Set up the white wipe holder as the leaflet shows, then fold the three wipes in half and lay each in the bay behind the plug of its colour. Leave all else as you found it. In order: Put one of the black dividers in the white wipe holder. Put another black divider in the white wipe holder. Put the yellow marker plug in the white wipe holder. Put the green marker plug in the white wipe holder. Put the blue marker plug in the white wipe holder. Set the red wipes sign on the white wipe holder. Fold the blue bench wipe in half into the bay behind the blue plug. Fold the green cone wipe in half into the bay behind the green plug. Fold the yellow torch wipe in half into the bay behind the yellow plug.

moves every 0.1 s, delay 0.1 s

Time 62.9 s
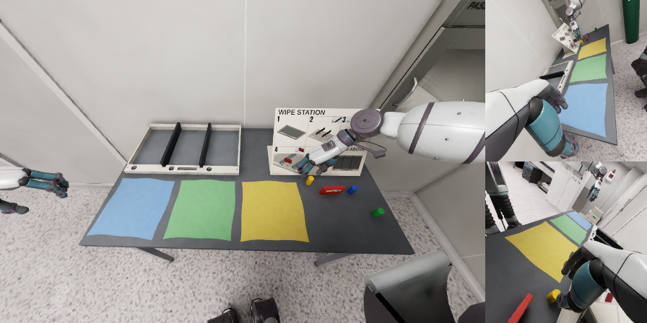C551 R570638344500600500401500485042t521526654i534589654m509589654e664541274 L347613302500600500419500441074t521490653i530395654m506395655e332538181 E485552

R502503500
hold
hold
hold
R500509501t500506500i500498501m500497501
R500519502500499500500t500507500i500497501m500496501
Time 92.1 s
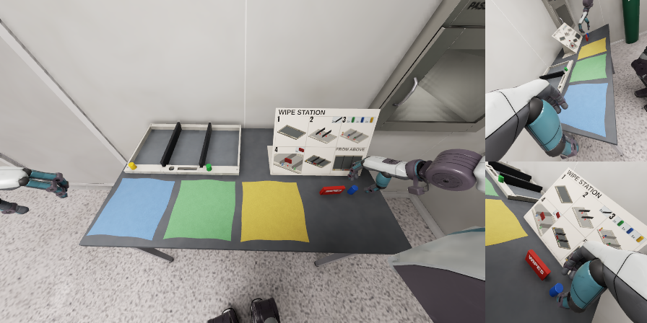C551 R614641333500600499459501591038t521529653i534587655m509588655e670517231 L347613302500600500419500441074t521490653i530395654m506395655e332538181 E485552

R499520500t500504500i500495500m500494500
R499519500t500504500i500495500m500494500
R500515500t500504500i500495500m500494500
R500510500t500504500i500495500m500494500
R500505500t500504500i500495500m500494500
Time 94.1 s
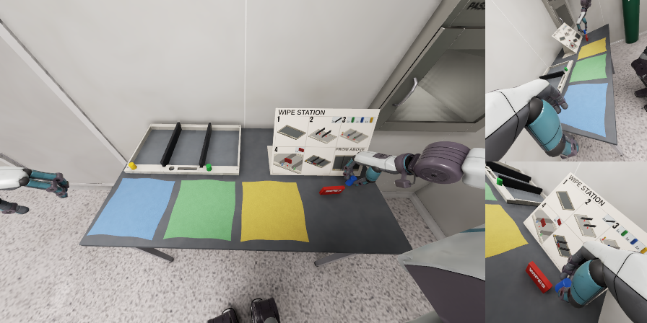C551 R602632338502600499460502592015t522538653i533574655m509573655e671522233 L347613302500600500419500441074t521490653i530395654m506395655e332538181 E485552

R456473514499502499500
R454477514499502499500t500511498i499495499m499494498
R452480513499502499500t500512497i499494498m499493498
R451484512499502499500
R450487510499502500500
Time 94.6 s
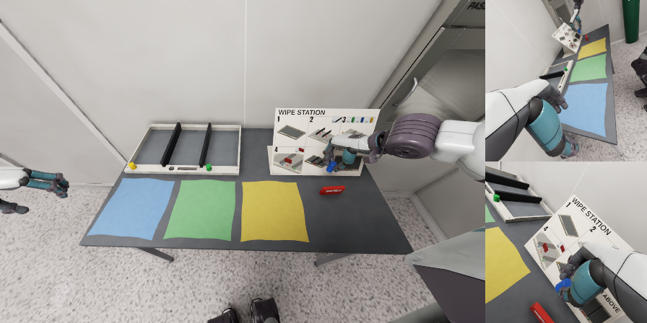C551 R577620345504600496464505593015t522538653i533573655m509573655e670531251 L347613302500600500419500441074t521490653i530395654m506395655e332538181 E485552

R449490510499503500500m500493497
R448492509499503500500
R448494508498503501500
R447496507499503501500
R447498506499503501500e472520557
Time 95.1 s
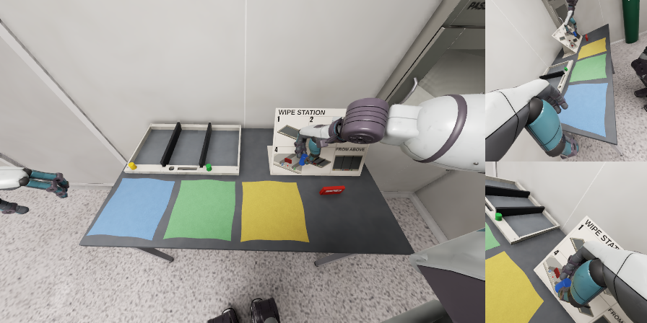C551 R549616349503600494470507595015t522538653i533573654m509573655e661544280 L347613302500600500419500441074t521490653i530395654m506395655e332538181 E485552

R447499506499503501500
R448499507500503501500
R448503505499504501500
R448504505499504501500
R447504505500504501500e455519547
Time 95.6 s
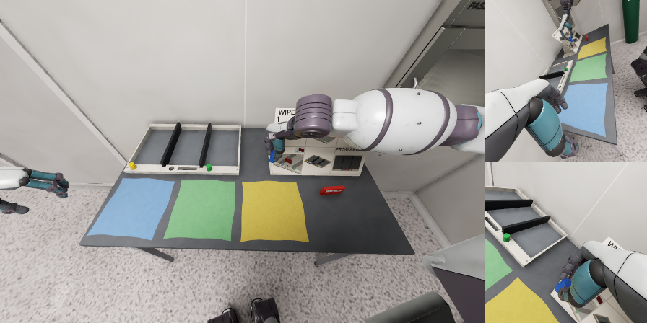C551 R521617352501600491476509597015t522538653i533573654m509573655e641556309 L347613302500600500419500441074t521490653i530395654m506395655e332538181 E485552

R447505506500504501500e452517544
R448506506500504501500e450517540
R449508506501505500500e448518536
R449509506501505500500e446517533
R448509506501505501500e445516529
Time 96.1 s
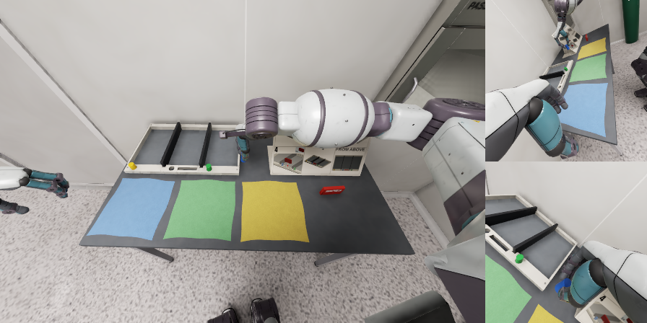C551 R492620355499600491485508599015t522538653i533573654m509573655e614565330 L347613302500600500419500441074t521490653i530395654m506395655e332538181 E485552

R448511506501506501500e445516525
R449510506502506500500e443515522
R449510506502506500500e443514518
R449510505502506500500e442513515
R448508505502506500500e441511512
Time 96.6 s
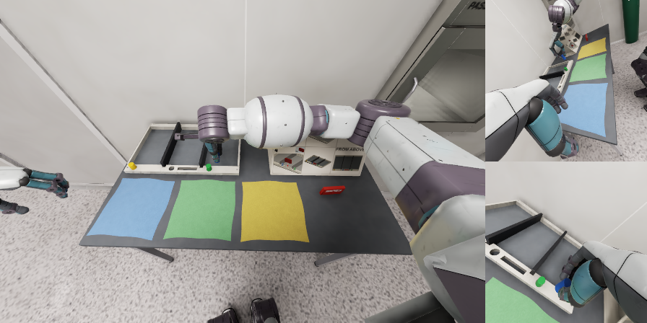C551 R464625359498600493496506600015t522538653i533573654m509573655e583573342 L347613302500600500419500441074t521490653i530395654m506395655e332538181 E485552

R448509504502506500500e440510509
R448507504503506500500e440508506
R448506503503506499500e440507503
R448506502502507499500e440506500
R447507502502507500500e440504497
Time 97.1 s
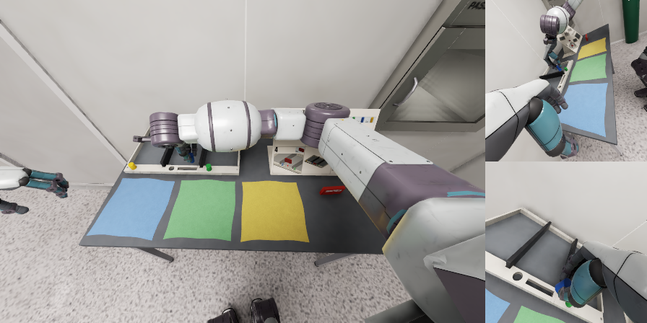C551 R436629360499600496509504600015t522538653i533573654m509573655e550577345 L347613302500600500419500441074t521490653i530395654m506395655e332538181 E485552

R448509502502506500500e442504493
R453513501502505499500e447505490
R460517500502505499500e454507489
R476522500502503500500e473510491
R491523501e491510494
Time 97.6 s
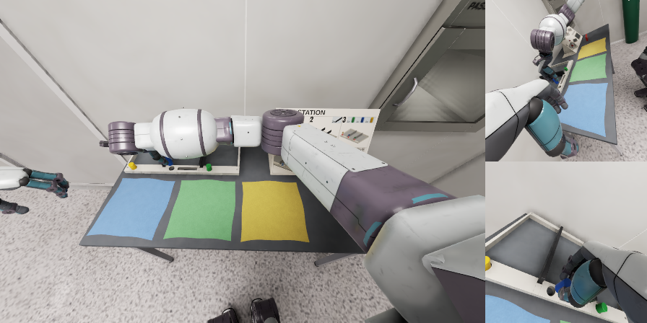C551 R413637361501600499518501598015t522538653i533573654m509573655e524580340 L347613302500600500419500441074t521490653i530395654m506395655e332538181 E485552

R500516502
R502508501t500511497i500496499m499494498
Rt500510497i500497499m499495498
Rt500509497
Rt500509498
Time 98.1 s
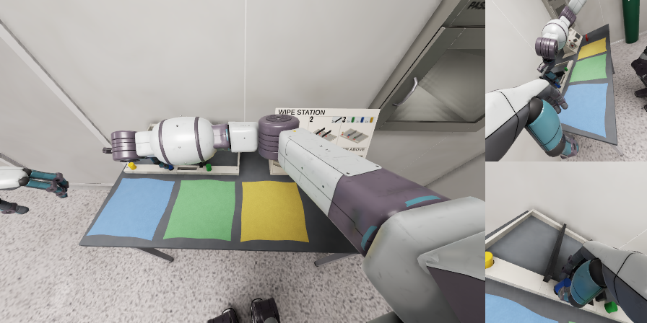C551 R412642361500600499518501598015t522538653i534574655m509573655e523582339 L347613302500600500419500441074t521490653i530395654m506395655e332538181 E485552

hold
hold
R500502500498500498500
R499503500497500497500
R498504500
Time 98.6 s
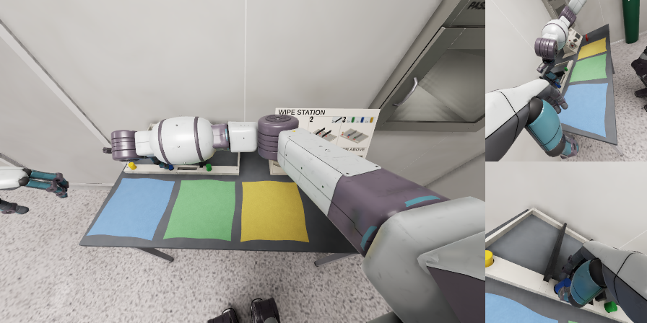C551 R412643361502600497518502598015t522538653i534574654m509573655e522582339 L347613302500600500419500441074t521490653i530395654m506395655e332538181 E485552

R499505501500500499500
R500506500
R500505500
R500507500
R500500500t500511497i499496499m500494498
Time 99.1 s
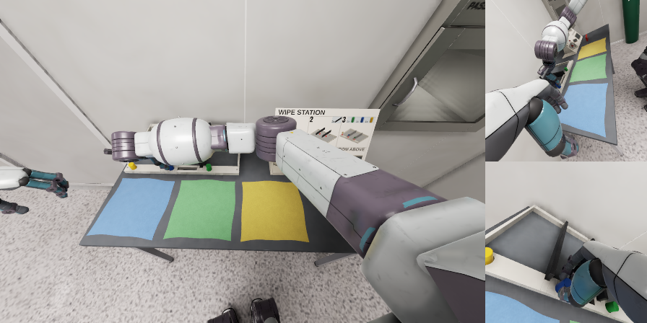C551 R412645361503600497518502598015t522538653i534573654m508573655e521583338 L347613302500600500419500441074t521490653i530395654m506395655e332538181 E485552

R500498500t500512497
Ri499495499
Rm500493497
hold
hold
R500504500t500516495i499493497m499491496
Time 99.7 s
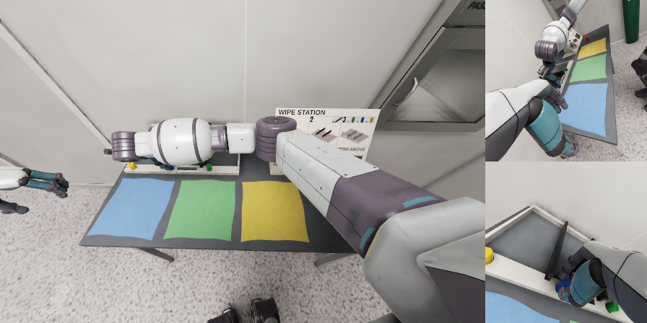C551 R412644361503600497518502598015t522538653i534573655m509573655e522583338 L347613302500600500419500441074t521490653i530395654m506395655e332538181 E485552

R500510500t502526491i498488496m499486494
R500516499t503531488i497486495m499485493
R500522500t503534486i497485494m499483492
R500522500
R500520500
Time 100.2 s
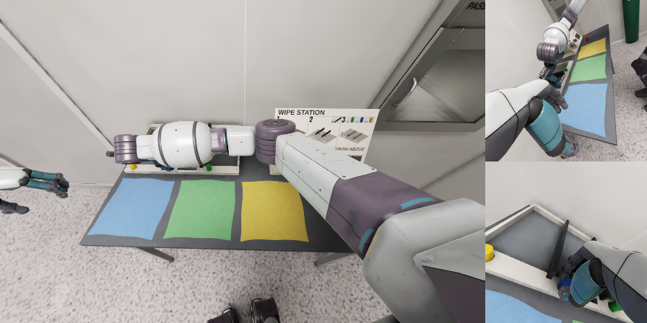C551 R412648362503600498518502598012t522540653i534572654m509573655e521585338 L347613302500600500419500441074t521490653i530395654m506395655e332538182 E485552

R501519500t504533487i497485494
R501517501
R501514501e501502500
R501509501
R501507501
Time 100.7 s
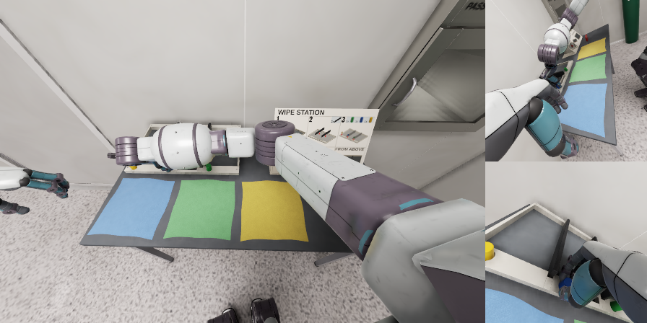C551 R412649362503600498518502598011t522540652i535571654m508573654e521585338 L347613302500600500419500441074t521490653i530395654m506395655e332538182 E485552

R501505501
hold
R500505501
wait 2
R501504501t503525491i497489496m500487494
R501502501t501509498i499496499m500495498
R500501501t500499500i500501500m499500500
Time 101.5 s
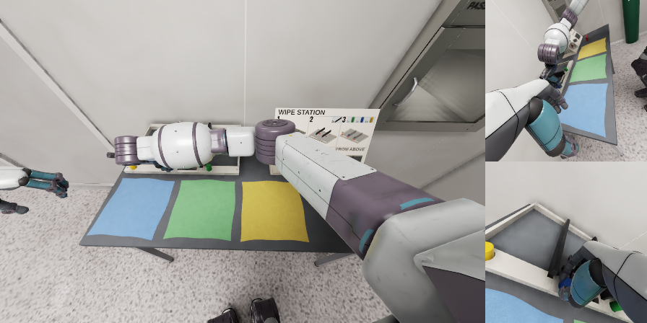C551 R412648361503600497518502598012t522539653i535571654m508573654e521585337 L347613302500600500419500441074t521490653i530395654m506395655e332538181 E485552

R500499501m500501500
R500495500i500501500m500501500
R501490500t500500499i500501500m500501500
R501482500t500498500i500503500m500503500
R502477500t500494500i500509500m500509500e502488505
